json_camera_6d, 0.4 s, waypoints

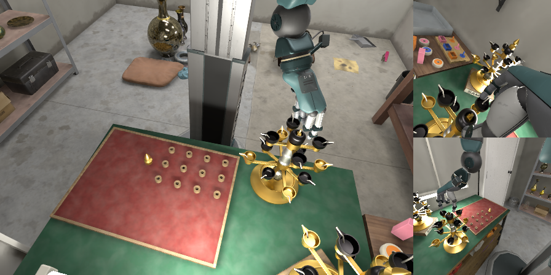R 236 -33 568, 14 60 79, 20 76 -62, 35, tips 15 12 124, 15 82 126, 6 43 74. Base. Camera 700, 3 -64 -77
{"arm": {"position": [0.236, -0.033, 0.568], "rotation": [0.970, -0.243, 0.017, 0.201, 0.761, -0.617], "gripper": 0.035, "thumb": [0.015, 0.012, 0.124], "index": [0.015, 0.082, 0.126], "middle": [0.006, 0.043, 0.074]}, "base": [0.000, 0.000, 0.000]}

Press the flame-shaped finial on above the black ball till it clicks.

{"arm": {"position": [0.227, -0.034, 0.565], "rotation": [0.972, -0.234, 0.015, 0.193, 0.762, -0.618], "gripper": 0.029, "thumb": [0.015, 0.017, 0.124], "index": [0.015, 0.077, 0.126], "middle": [0.006, 0.043, 0.074]}, "base": [0.000, 0.000, 0.000]}
